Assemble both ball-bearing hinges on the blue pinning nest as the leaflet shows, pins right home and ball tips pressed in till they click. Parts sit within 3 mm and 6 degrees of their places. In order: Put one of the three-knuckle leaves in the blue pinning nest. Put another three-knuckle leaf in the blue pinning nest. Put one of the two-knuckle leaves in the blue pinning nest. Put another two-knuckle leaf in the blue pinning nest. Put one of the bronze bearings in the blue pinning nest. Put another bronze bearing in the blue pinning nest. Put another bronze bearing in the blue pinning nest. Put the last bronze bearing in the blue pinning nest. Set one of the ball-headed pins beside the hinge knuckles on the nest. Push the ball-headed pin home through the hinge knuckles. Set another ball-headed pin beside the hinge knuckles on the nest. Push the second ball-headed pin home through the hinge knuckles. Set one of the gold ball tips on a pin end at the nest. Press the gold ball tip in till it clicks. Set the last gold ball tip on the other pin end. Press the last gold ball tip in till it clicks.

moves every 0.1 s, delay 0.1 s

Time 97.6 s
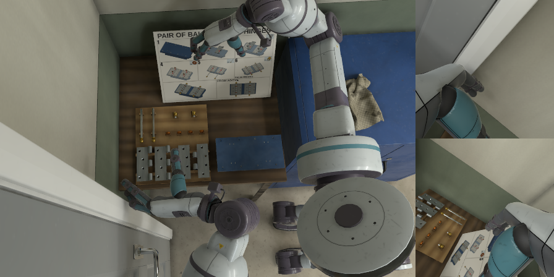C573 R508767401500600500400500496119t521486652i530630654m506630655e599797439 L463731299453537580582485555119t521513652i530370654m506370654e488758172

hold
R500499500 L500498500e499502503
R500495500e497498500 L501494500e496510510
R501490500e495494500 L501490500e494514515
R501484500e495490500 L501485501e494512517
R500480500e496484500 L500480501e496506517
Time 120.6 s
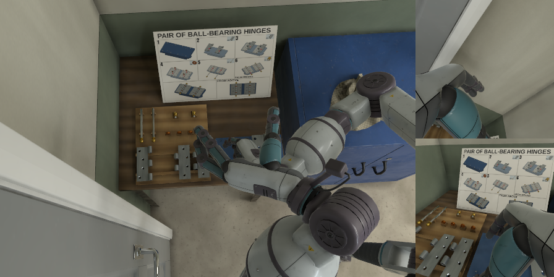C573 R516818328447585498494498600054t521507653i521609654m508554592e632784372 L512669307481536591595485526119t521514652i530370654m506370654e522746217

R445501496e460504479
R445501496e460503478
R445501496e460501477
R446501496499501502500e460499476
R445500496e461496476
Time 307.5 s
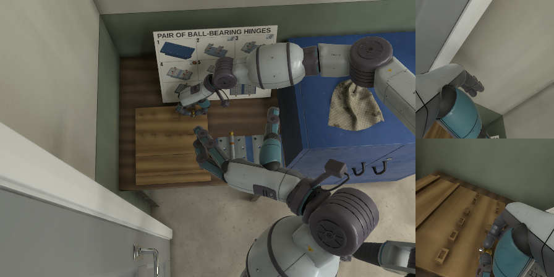C573 R483840376500598478400500500003t525540633i527572635m509556579e617752385 L512669307481536591595485526119t521514652i530370654m506370654e522746216

Rt500489502i499509499m500499507
Rt500493501i499507500m500500507
Rt499498500m500500508
Rt500503499m500500507
Rm500499506
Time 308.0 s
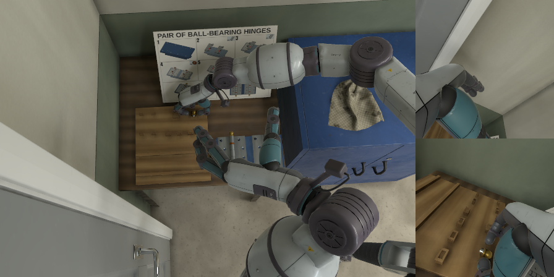C573 R483840376500598478400500500017t524531634i526581635m509555587e617752385 L512669307481536591595485526119t521514652i530370654m506370654e522746216

Rt500502500
hold
Rt500501500
R501495500
R501488500
R500480500
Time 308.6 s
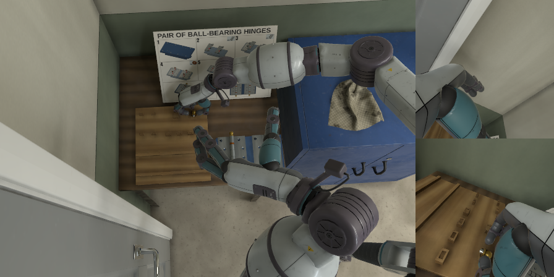C573 R483840376500598478400500500013t524534633i526582635m508554593e617752386 L512669307481536591595485526119t521514652i530370654m506370654e522746216

R500477500
R499479500
R500485500
R500492500
hold
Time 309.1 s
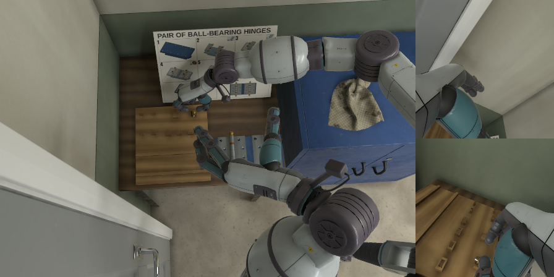C573 R483830376500598479400500500013t524535633i526582635m508554593e619747388 L512669307481536591595485526119t521514652i530370654m506370654e522746216

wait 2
Rt500500501i499501502
Rt500495507i497508510
Rt501483517i496525518
Rt502462519i497535516
Rt500463512i499536506
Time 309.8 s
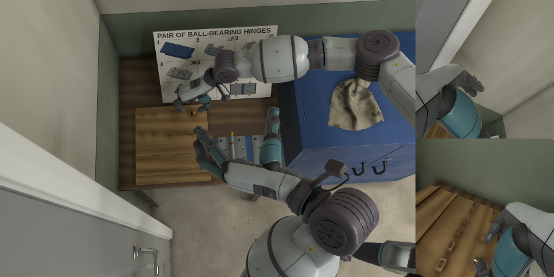C573 R483829376500598479400500500033t525524646i522600651m508554593e619747388 L512669307481536591595485526119t521514652i530370654m506370654e522746216

Rt497470502i500520500
Rt496486498i500510499
Ri500504499
Rt499498499
hold
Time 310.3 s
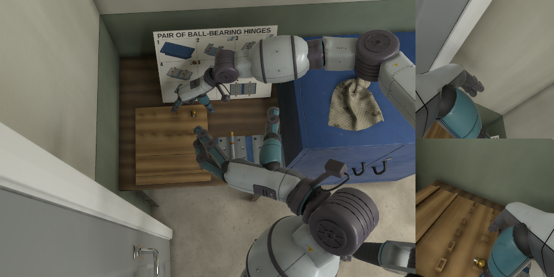C573 R483829376500598479400500500084t522487652i522629653m508554593e619747388 L512669307481536591595485526119t521514652i530370654m506370654e522746216

R501501501501500500500t500503501i500497501
R502502503503501501500t500507501i500494501
R503503504505502502500t500510501i500491501
R503503504505502502500t500511501i500491500
R503502503504502501500t499511500i499494498
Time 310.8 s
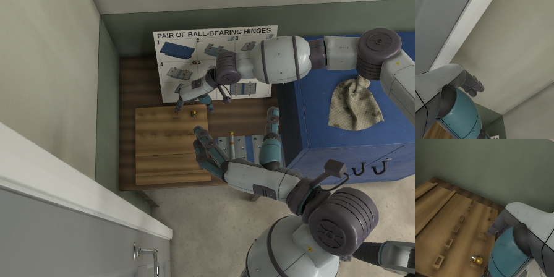C573 R484830378498598482400498501072t522494653i522618656m508554593e621747389 L512669307481536591595485526119t521514652i530370654m506370654e522746216

R501501502502501501500t499511500
R500500500t500511500i500496499
Rt500511500i500494500
Rt500511500i500491500
Rt500510500i500489500
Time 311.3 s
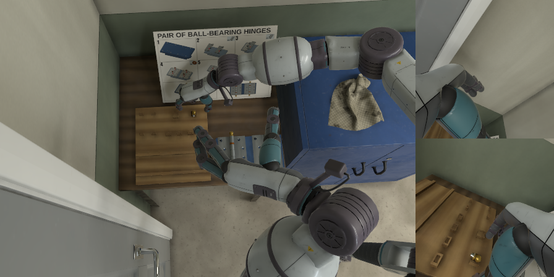C573 R484831378496599486400497503049t521512653i521608655m508554593e622746390 L512669307481536591595485526119t521514652i530370654m506370654e522746216

Rt500509500i500489500
Rt500509500i500489500
Rt500509500i501489500
Rt500509500i501489500
Rt500509500i501490500
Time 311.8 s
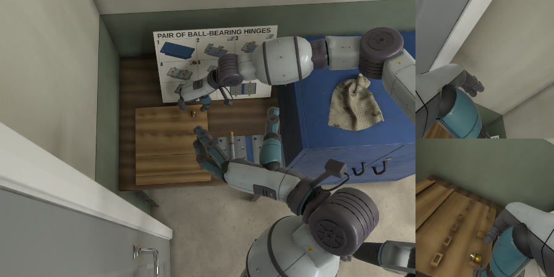C573 R484831378496599486400497503026t521526653i522591655m509554593e622746390 L512669307481536591595485526119t521514652i530370654m506370654e522746216

Rt500501500i500498500
Rt501505499i501494499m500500497
Rt500501500i500498500m500500501
Rt500501500i500499500m500500501
Rt500499500
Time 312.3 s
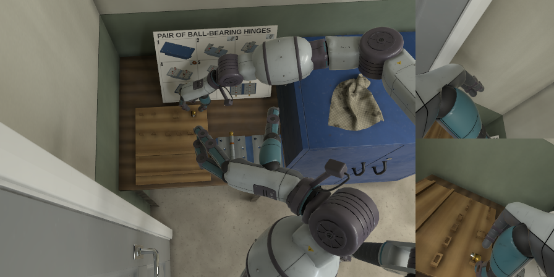C573 R484831378496599486400497503015t521533653i523582654m509554592e622746390 L512669307481536591595485526119t521514652i530370654m506370654e522746216

R500503498t500501500
R500506496t500506499i500495499m500500499
R500510495t501511498i502490498m500499496
R500511496500499500500t500501500i500500501m499500500e498501499
R500510498t500496501m500500501
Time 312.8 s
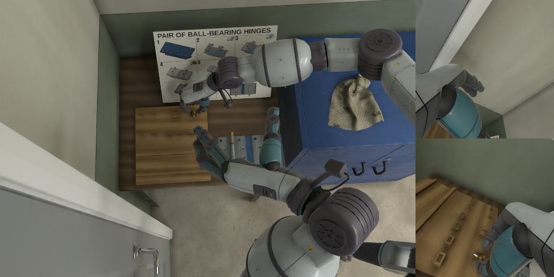C573 R484833377496599486400497503009t522537652i523579654m509554592e622747389 L512669307481536591595485526119t521514652i530370654m506370654e522746216

R500508499t499495501i499505501
R500505500
hold
hold
R500500499t500501500
Rt500504500i500497500
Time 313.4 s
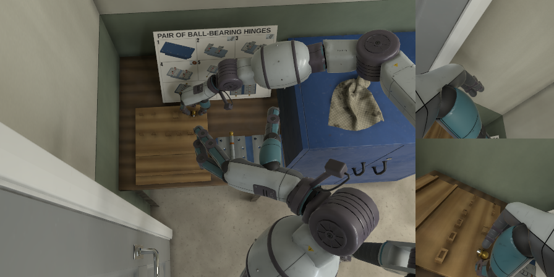C573 R484836377496599486400497502013t521535653i523582655m509554592e621748389 L512669307481536591595485526119t521514652i530370654m506370654e522746216

Rt500505500i500496500
Ri500496500
Rt500504500i501496500
Rt500503500i501496500
Rt500504500i501496500
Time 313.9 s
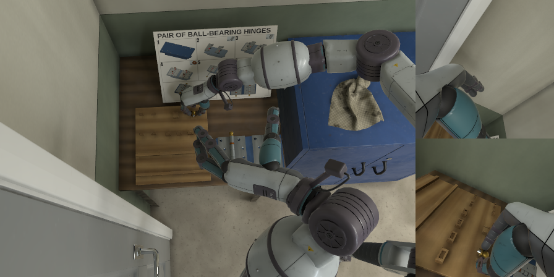C573 R484836377496599486400497502005t521540653i523578655m509554592e621748389 L512669307481536591595485526119t521514652i530370654m506370654e522746216

Rt500504500i500501500
Rt500505498i500495498
Rm500500498
Rt500504499i500493499m500500497
Ri501495499m500500497
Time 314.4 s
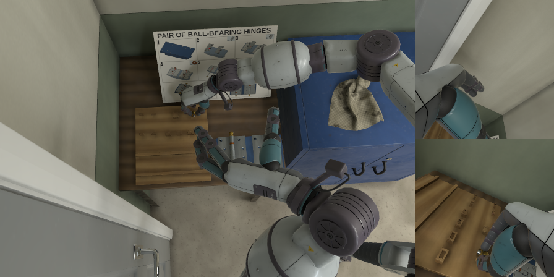C573 R485836377496599486400497502000t522544652i524574654m509554592e621748389 L512669307481536591595485526119t521514652i530370654m506370654e522746216

Rm500500497
Rt501505499
hold
hold
hold
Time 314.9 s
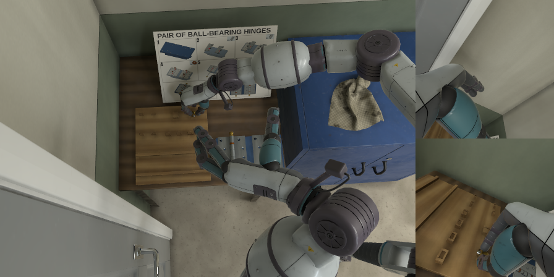C573 R484836377496599486400497502000t521544653i524573654m509554588e621748389 L512669307481536591595485526119t521514652i530370654m506370654e522746216

R500500500
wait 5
R500498500t501506498i501495499m500500499
R500496500t501507498i501494499
R500495500t501507498i501493498m500500498
R500495500t501508498i501491498
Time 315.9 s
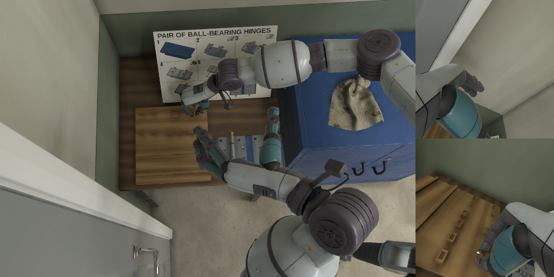C573 R484835377496599486400497502000t522545653i525573655m509554587e621748389 L512669307481536591595485526119t521514652i530370654m506370654e522746216

Rt501509497i501490497m500500498
Rt501510497i501489497
Rt501512496i501488496m500500498
hold
R500499500t502514496i502487496
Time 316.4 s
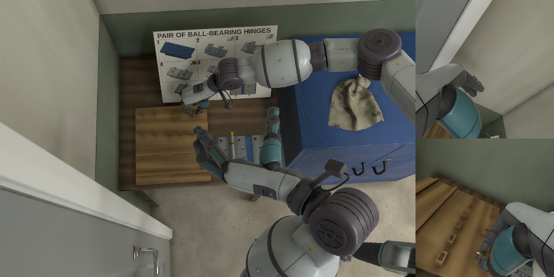C573 R484834377496599486400497502000t521545653i524572655m509554584e621747389 L512669307481536591595485526119t521514652i530370654m506370654e522746216

R500492500i502486495m500501499
R501485500t502515495i502485495m500501498
R506477499t502517494i503483494
R513475496
R524480494t502518494i503482493m500500499
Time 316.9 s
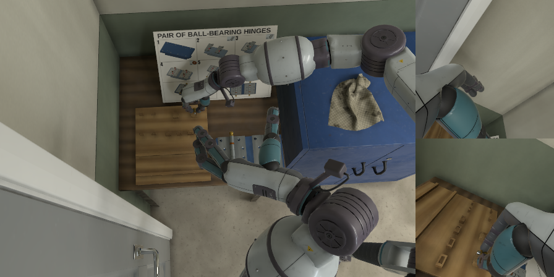C573 R486827376496599486400496502000t521545653i524572655m509555582e623745391 L512669307481536591595485526119t521514652i530370654m506370654e522746216

R534489491t503519494i503481493m500500498
R539496490t503520493i503480492e534487511
R539498490e534487510
R539499490499500499500t503522492i504478492m500500499e534488508
R540501489e533490507
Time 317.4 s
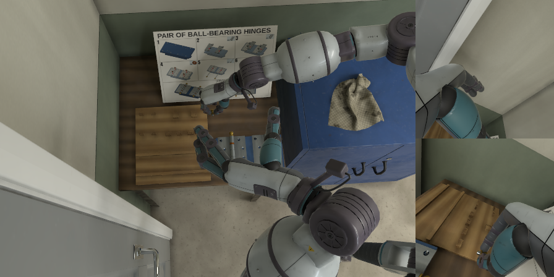C573 R504822372496599487400496502000t521546653i524572655m509555580e639738396 L512669307481536591596485526119t521514652i530370654m506370654e522745216

R539499490e533488506
R540500490
R540499490
R540500490
R539500490
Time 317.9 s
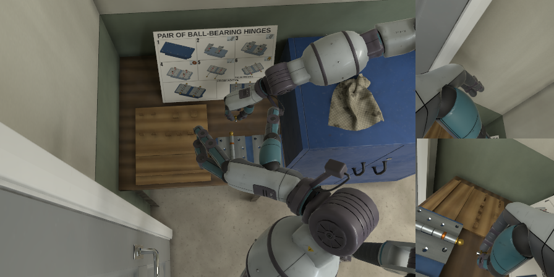C573 R525822367496599487400496503000t521546653i525572655m509555580e657732400 L512669307481536591596485526119t521514652i530370654m506370654e522746216

R539500490499500499500t504522492m500501499
R539499490
R538500490
R532505492
R524511493
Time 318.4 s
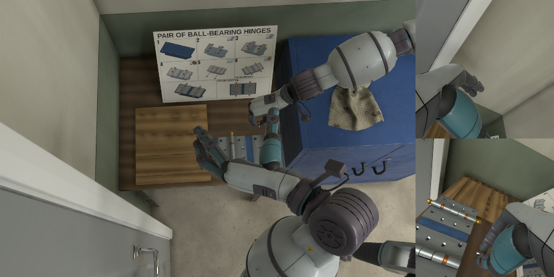C573 R545822362496599486400497503000t521546653i525571655m509556579e673725400 L512669307481536591596485526119t521514652i530370654m506370654e522746216

R513513493
R504511494
R500506496
hold
hold
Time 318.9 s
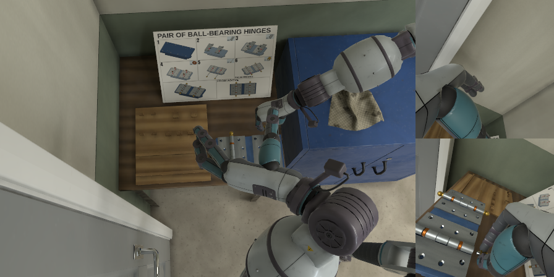C573 R550827360497599486400497503000t521546653i525571655m509556579e676724400 L512669307481537591595485526119t521514652i530370654m506370654e522746216

hold
hold
hold
R500500499500502500500
R500499496501507500500
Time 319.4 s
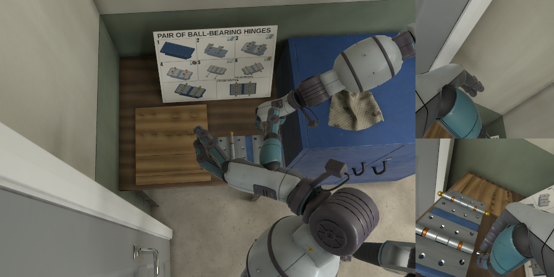C573 R550827360497599486400497503000t521546653i525571655m509556579e676724400 L512669307481536591595485526119t521514652i530370654m506370654e522746216

R500499494502508500500
R500499493501505500500
R500500494501503500500
R500500494
R500501493500500500500
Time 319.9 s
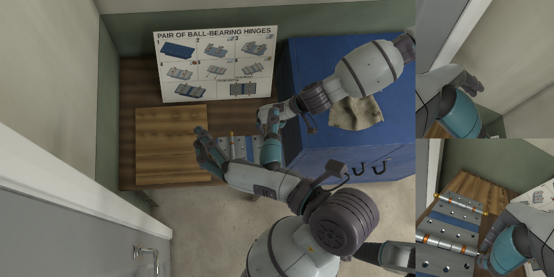C573 R550826357495599488401497513000t521546653i525571655m509556579e676725400 L512669307481536591595485526119t521514652i530370654m506370654e522746216

R501501492t506522492i503479491
R501501491
R500500500500500500500
hold
hold
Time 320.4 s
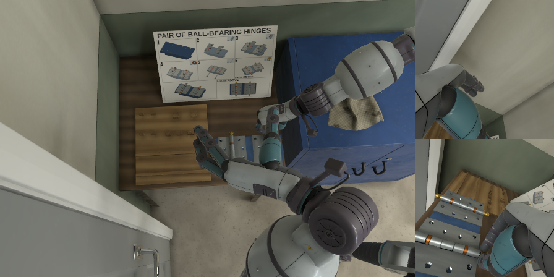C573 R550826357495599489401497513000t520546653i524571655m509556579e676725400 L512669307481537591595485526119t521514652i530370654m506370654e522746216

hold
hold
hold
R500501499t506519493i503482493
Rt503508498i501492498
Rt500499500i500501500
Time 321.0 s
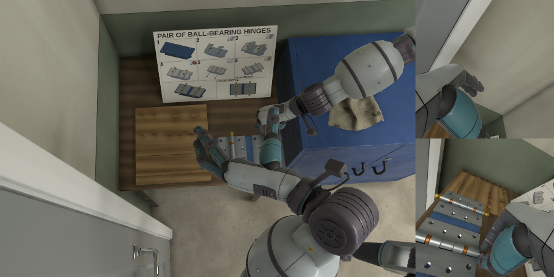C573 R550826357495599489401497513000t520546653i524571655m509556579e676725400 L512669307481536591595485526119t521514652i530370654m506370654e522746216

hold
hold
Rt501500500i500500499
Rt501498500i500502500
Rt501493500i499506500m500500502
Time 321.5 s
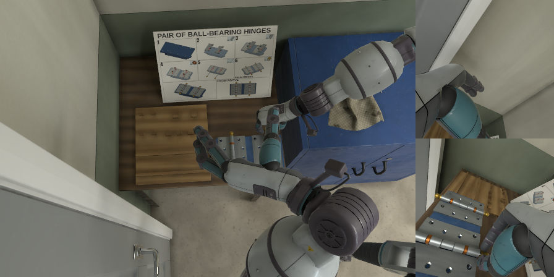C573 R550826356495599489401497513001t520543653i524574654m509556579e676725400 L512669307481536591595485526119t521514652i530370654m506370654e522746216

Rt502490500i499509500m500498505
Rt501493500i499506500m500498509
Ri500502500m500499505
Rm500500503
Ri500499500m500500503
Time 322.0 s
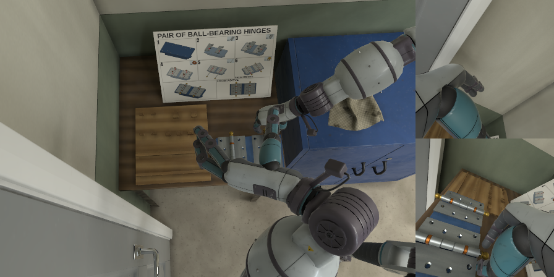C573 R550827356495599489401497513012t520535653i523581655m509554586e676725400 L512669307481536591595485526119t521514652i530370654m506370654e522746216

Rt502498501
hold
Rm500500503
hold
Rm499500503
Rt503499500
hold
R500500500499500500500
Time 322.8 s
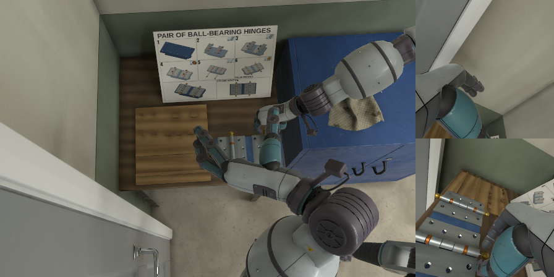C573 R550826356495599489401497513012t521535653i523581655m508554592e676725400 L512669307481536591595485526119t521514652i530370654m506370654e522746216

Rt503498501
R500500501
R499500505
R500499510
R501499514t499500500
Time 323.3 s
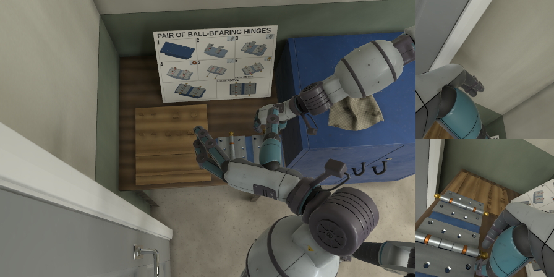C573 R550827357495599488401497512013t523534654i523581655m508554593e676725400 L512669307481536591595485526119t521514652i530370654m506370654e522746216

R504500512
R509503507t498501499
R512504502
R510503499
R506502499
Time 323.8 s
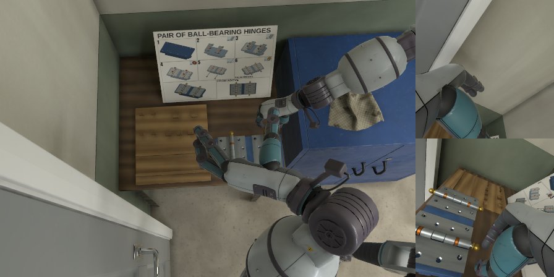C573 R553827362495599488401497513012t522535653i523581655m508554593e679722400 L512669307481536591595485526119t521514652i530370654m506370654e522746216

hold
hold
hold
R500499499
R501498498
R501499497
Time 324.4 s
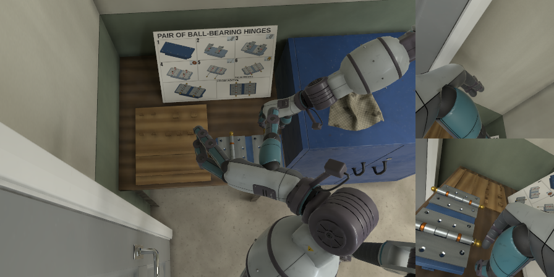C573 R554828361495599488401497513012t522535653i523581655m508554593e680722400 L512669307481536591595485526119t521514652i530370654m506370654e522746216

R500500496
R500500495
R500499494
R500499493
R500499491
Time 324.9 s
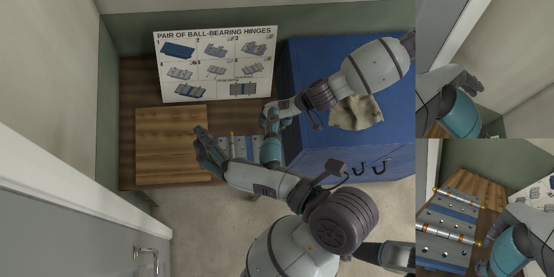C573 R555827360495599488401497513013t522535653i523583655m508554593e680722400 L512669308481537591595485526119t521514652i530370654m506370654e522746216

R501500490i501496499
R501500490i501493499
R502500491i502491499
R503500492i502489499
R503500492i502487498
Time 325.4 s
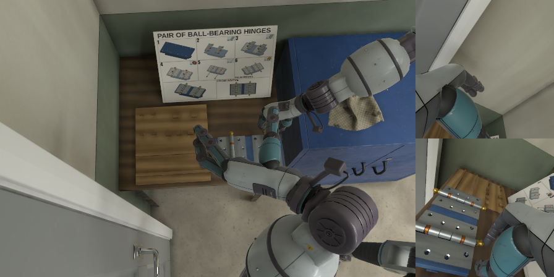C573 R555827359495599488401497514016t522535653i522588656m508554593e680722400 L512669308481537591595485526119t521514652i530370654m506370654e522746216

R504500492i502486497
Ri503484497
R504501492i503483496
R501500493i502485497
R499500492
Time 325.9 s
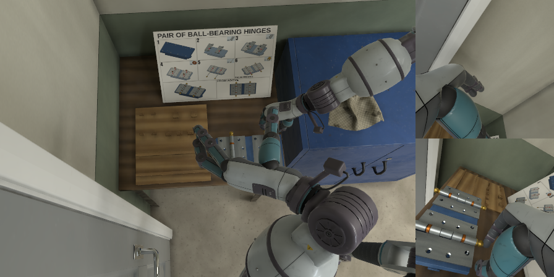C573 R556827359495599489401497514014t522535653i522584655m508554593e680721399 L512669308481537591595485526119t521514652i530370654m506370654e522746216

R497500492i503485497
R497500492i503486496
hold
Ri502488497
hold
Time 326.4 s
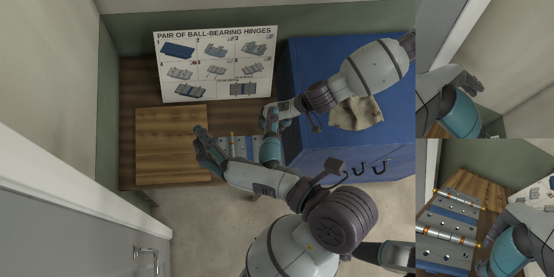C573 R554827359495599489401497514011t522535653i523579654m508554593e679722400 L512669308481537591595485526119t521514652i530370654m506370654e522746216

Ri502490497
Ri502490497
hold
R500500491
R499500491i502491498
hold
Ri501492498
hold
Ri501493498
Ri501493499
Ri501494499
hold
Ri501494498
R499500491i501495498
hold
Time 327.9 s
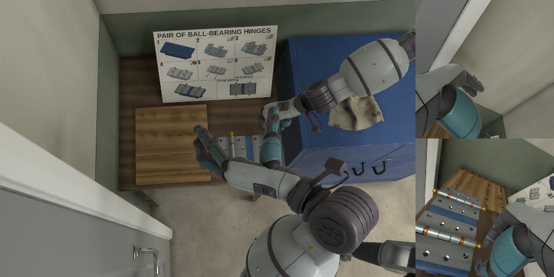C573 R554827359495599489401497514011t522535653i523579655m508554593e679723400 L512669308481537591595485526119t521514652i530370654m506370654e522746216

Ri501495499
Ri501495499
R501500498500497502500
R501498506500496504500i501495499
R501487508501495507500
